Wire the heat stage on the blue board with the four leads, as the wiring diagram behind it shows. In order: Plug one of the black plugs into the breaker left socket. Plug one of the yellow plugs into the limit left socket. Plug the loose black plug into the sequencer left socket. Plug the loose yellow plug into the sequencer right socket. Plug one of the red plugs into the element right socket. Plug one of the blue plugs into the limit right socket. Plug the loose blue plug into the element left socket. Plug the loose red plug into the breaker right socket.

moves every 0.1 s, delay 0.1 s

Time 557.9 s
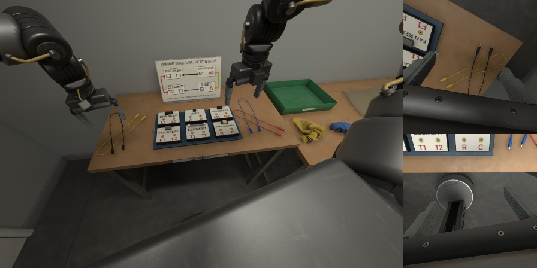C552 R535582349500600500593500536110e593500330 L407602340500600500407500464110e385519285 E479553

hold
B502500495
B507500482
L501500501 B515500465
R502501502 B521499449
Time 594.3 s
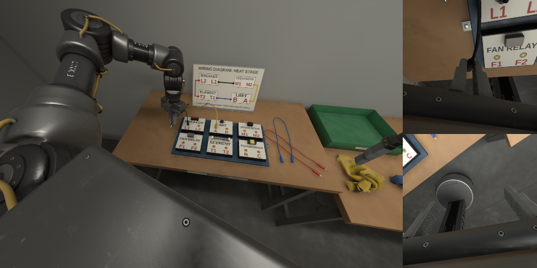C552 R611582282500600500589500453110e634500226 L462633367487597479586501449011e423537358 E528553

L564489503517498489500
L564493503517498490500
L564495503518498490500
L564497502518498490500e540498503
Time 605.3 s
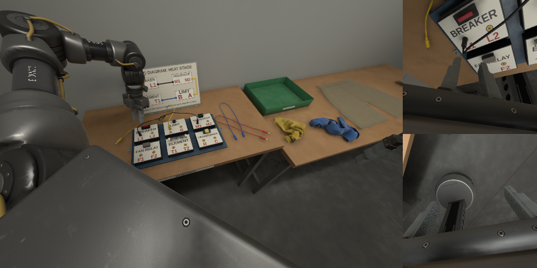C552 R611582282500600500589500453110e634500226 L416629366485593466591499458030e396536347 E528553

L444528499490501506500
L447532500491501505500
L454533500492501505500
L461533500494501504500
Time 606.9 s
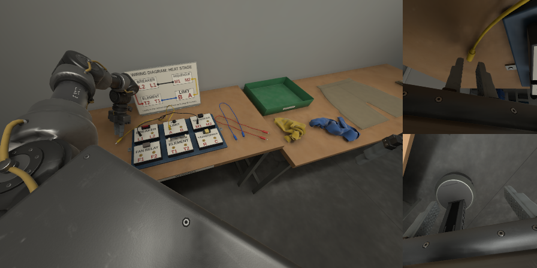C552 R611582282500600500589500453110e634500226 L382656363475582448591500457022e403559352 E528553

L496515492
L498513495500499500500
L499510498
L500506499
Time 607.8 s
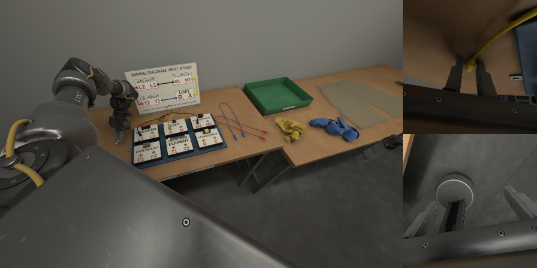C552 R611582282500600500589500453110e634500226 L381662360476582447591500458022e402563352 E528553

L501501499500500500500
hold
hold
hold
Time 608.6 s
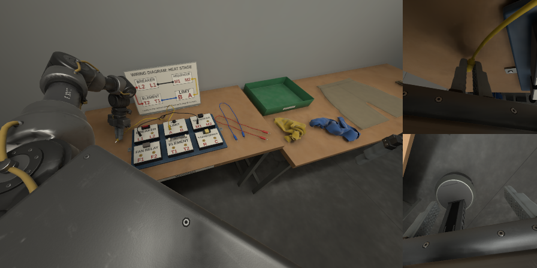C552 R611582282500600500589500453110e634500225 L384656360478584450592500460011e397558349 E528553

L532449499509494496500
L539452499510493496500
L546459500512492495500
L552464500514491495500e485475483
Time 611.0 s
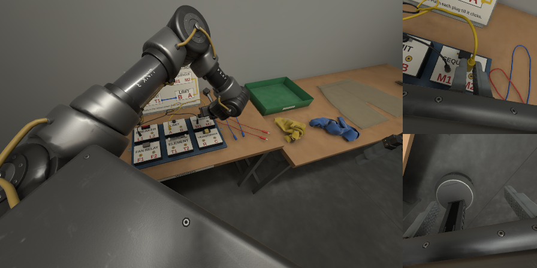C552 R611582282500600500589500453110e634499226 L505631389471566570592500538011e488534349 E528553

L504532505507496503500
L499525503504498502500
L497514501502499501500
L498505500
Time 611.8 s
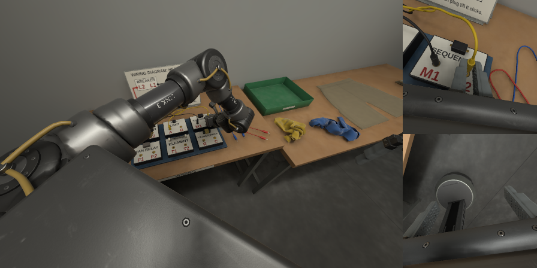C552 R611582282500600500589500453110e634500226 L508644391465558574591500542011e501553343 E528553

hold
hold
hold
hold
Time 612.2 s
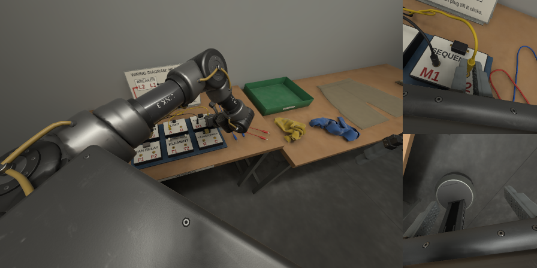C552 R611582282500600500589500453110e634500226 L508644391465558574591500542011e501553343 E528553

L501503500
L501507500
L501509500
L500508499
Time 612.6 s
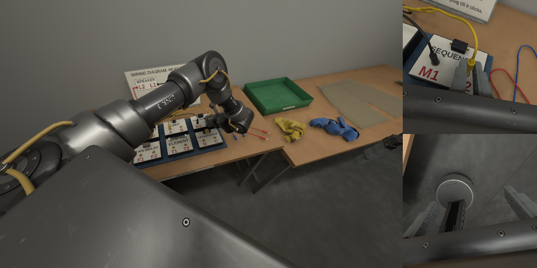C552 R611582282500600500589500453110e634500226 L508645391465558574590500543011e501554343 E528553

L500506499
L500505500
L500505500
L500505500
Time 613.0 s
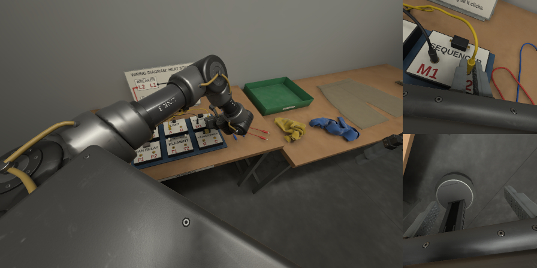C552 R611582282500600500589500453110e634500226 L508647391465558574590500543011e502556342 E528553

hold
hold
hold
L500505500
L500507499
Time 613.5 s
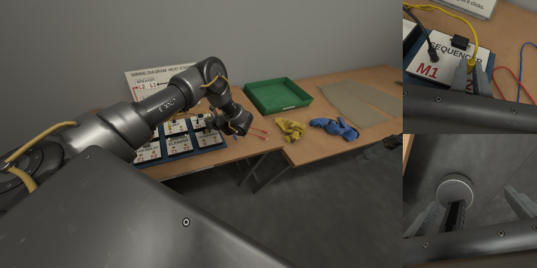C552 R611582282500600500589500453110e634500226 L508648391465558574590500543011e502557342 E528553

L500509499
L500511499
L500513499
L500514500
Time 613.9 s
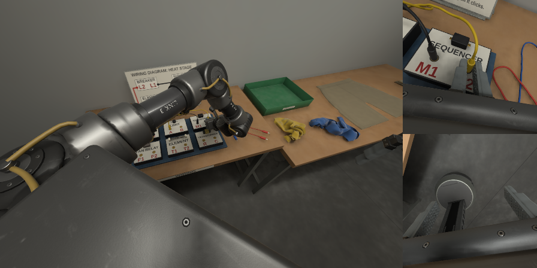C552 R611582282500600500589500453110e634500226 L508650391465556575591500543011e503559342 E528553

hold
L500512500
hold
hold
L500506500
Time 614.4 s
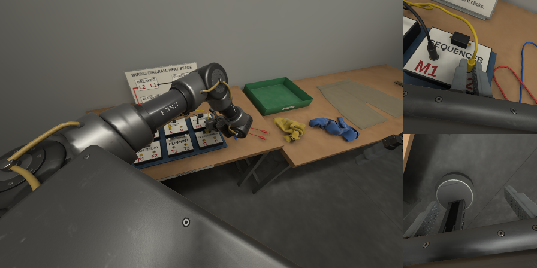C552 R611582282500600500589500453110e635500227 L508650392465555575590500543011e503561342 E528553

L499501500497500499519
L499500500
L499499500
hold
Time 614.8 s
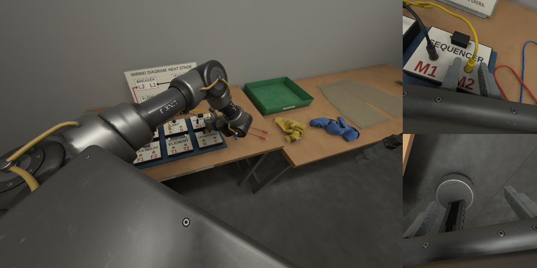C552 R611582282500600500589500453110e634499225 L508650390465557574590500543030e502559342 E528553

L501497497
L504492490
L509483483
L511469481498499499500
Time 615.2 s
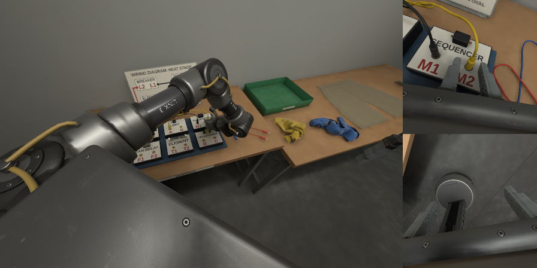C552 R611582282500600500589500453110e634499226 L509648388465558574590500543030e502558342 E528553

L512458482495499497500e501454497
L515454481490497495500e498444496
L519458477486496493500e493444496
L528470470480495490500
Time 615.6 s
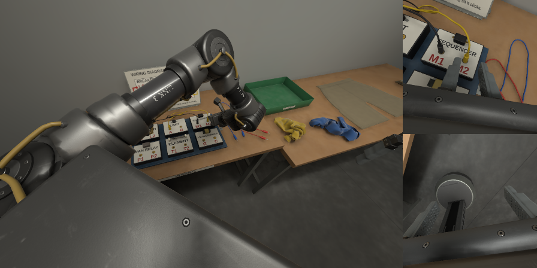C552 R611582282500600500589500453110e634499226 L515633381467565568590500545030e503543340 E528553

L536484463475494487500e486468502
L542496458471493485500e487481504
L544503456471493483500
L543505457473493483500
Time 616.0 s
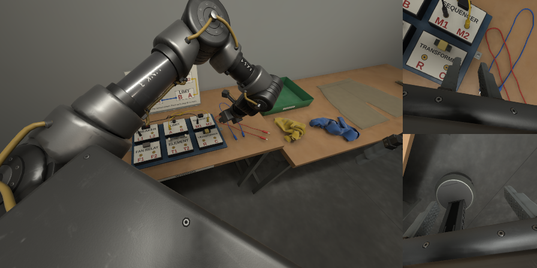C552 R611582282500600500589500453110e634499226 L528627367475588541586500552030e499529340 E528553

L540502459475493483500
L534498466478494486500
L528494474483496488500
L517495484490497493500
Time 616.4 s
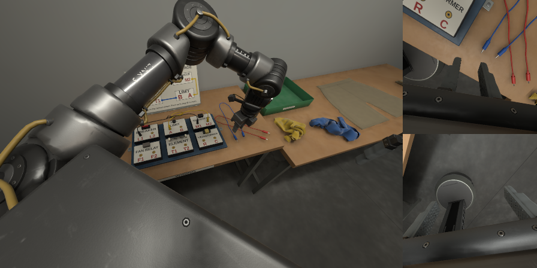C552 R611582282500600500589500453110e634500225 L543627352492599510581500559030e494531344 E528553

L507498493495499496500
hold
hold
hold
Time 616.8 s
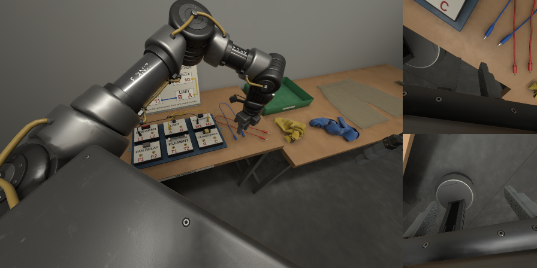C552 R611582282500600500589500453110e634500226 L546626349497600504580500560030e491532346 E528553

L500500500 B501500498
B504500491
B509500481
B514500470
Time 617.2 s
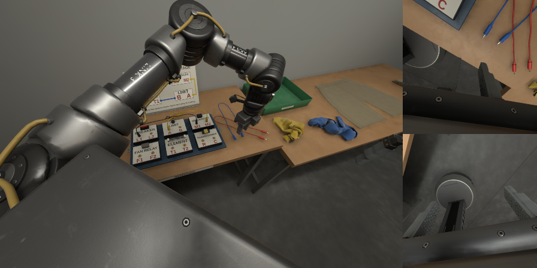C552 R612582282500600500589500453110e635500226 L546626349498600503580500560030e491532346 E528553

R502501500 B519499461
L503501501 B523499452
R502501499 B527499444
L501500499 B531498437
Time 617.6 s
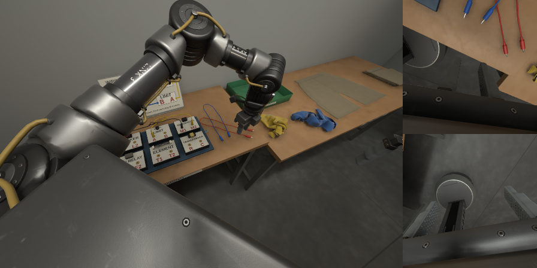C552 R611582282500600500589500453110e634499227 L546626349498600503580500560030e488532345 E528553

B533498431
B536498426
R501500499 L501500500 B538497423
B540497418
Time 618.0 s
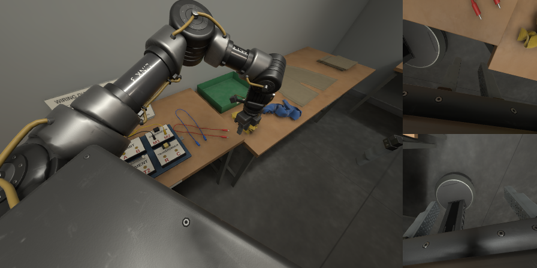C552 R612582282500600500589500453110e635500225 L546626349498600503580500560030e492532346 E528553

B540497417
L501500499 B539497419
B539497419
B538497422
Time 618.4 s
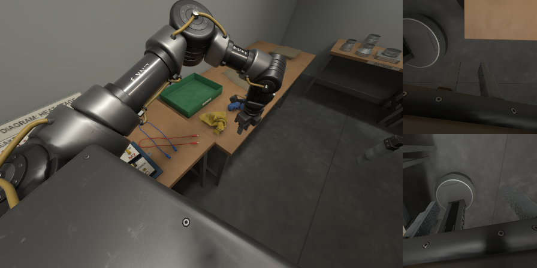C552 R612582281500600500589500453110e633500227 L546627349497600503580500560030e487532344 E528553

B537497424
B534497430
B531498437
B527498445
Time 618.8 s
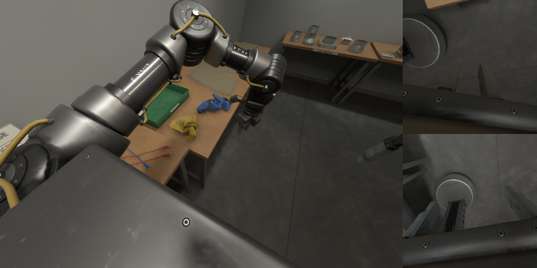C552 R612582281500600500589500453110e633500226 L546627349497600503580500560030e488532344 E528553

R498499499 B524498450
R498499500 B520498459
L498499500 B516499469
B511499479
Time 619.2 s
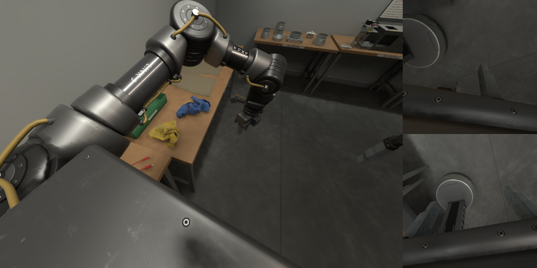C552 R612582282500600500589500453110e634500226 L546626349497600503580500560030e490532345 E528553

R498499501 B506499488
L497499500 B501499497
B499499506
B499499513
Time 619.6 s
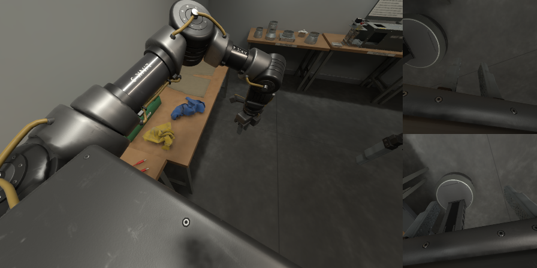C552 R611582282500600500589500453110e634499225 L546626349497600503580500560030e492532346 E528553

B500499521
R500500502 B500499530
B500499538
R498500502 L498500501 B500499544
